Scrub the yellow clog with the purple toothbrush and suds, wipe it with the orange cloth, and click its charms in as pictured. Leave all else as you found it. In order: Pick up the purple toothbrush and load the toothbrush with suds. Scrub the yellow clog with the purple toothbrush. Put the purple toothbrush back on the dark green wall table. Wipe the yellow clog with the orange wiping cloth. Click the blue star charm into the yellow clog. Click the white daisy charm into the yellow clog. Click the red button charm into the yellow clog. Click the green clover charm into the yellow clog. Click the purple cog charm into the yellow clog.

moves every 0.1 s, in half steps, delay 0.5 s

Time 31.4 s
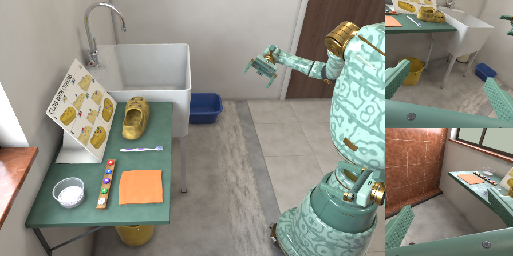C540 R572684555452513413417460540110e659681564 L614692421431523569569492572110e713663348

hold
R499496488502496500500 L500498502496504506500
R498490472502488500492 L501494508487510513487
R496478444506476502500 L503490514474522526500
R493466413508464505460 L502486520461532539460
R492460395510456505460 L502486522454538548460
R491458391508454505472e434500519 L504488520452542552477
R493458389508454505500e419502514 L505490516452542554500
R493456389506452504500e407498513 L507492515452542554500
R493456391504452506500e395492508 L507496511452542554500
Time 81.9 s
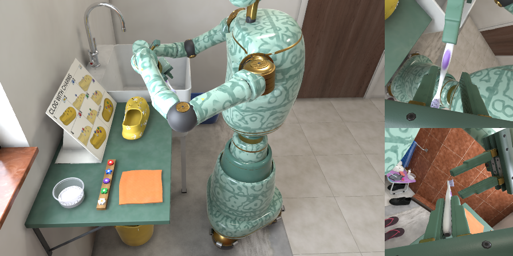C540 R470672539555515418450427453009e496681625 L474672529529572563575442532033e494644432

R500498500500500500500
hold
hold
hold
R502500500500500500521
hold
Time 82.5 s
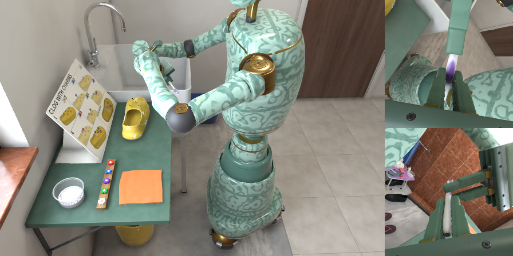C540 R471672538557515419457422455009e496681624 L476675532529572563575442533011e493645434

hold
hold
hold
hold
R491496513
R480494530500500500505 L500502498500498500500
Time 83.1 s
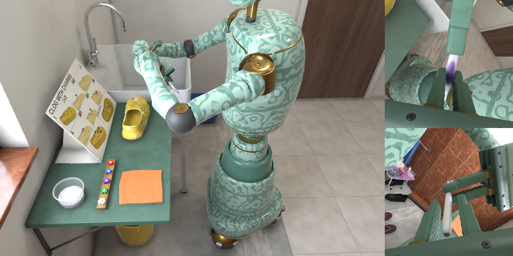C540 R471672538557515419457422455030e496681625 L476675532529572563575442532011e493646434

R464490553502502498500 L493514489494492502500
R452490570504508494500 L486528475488482503500
R454496573513520489500 L476548454480468504500
R465504565520530481500 L465566435471458506500
R476512554524536478500 L462574427469452508500
R478514548524540478500 L460576425467450507500
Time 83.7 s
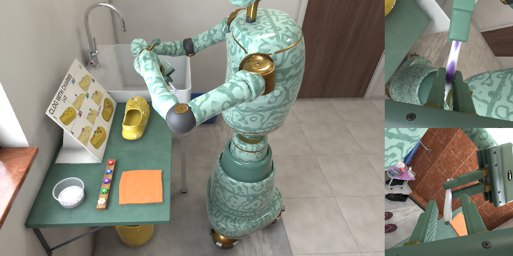C540 R468671542557515419456422455035e495679626 L476676531528573563575443534011e493646434

R480516547526540478500 L460576423467450507500e518492481
R482518547526540476500 L462576423465450507500
R482518547524540476500 L462576421465450507500
R480516547524540476500 L462576419465450507500
R480516549526540476500e531490535 L464574419465450507500
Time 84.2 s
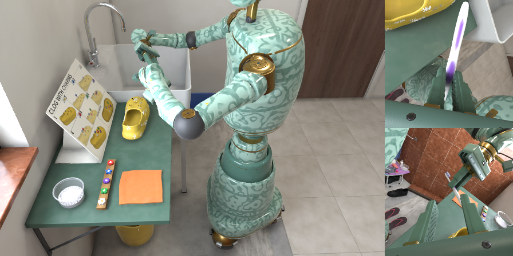C540 R457672560539522410435437457035e499675638 L467692516504586550559458569011e499645426

R482518549526540476500 L466574423467452507500
R484518551524540478500 L476576444475466506500
R484518551524538478500 L487578467486480505500
R484518551526538476500 L495570486494490504500
R484516551526540476500 L498558496
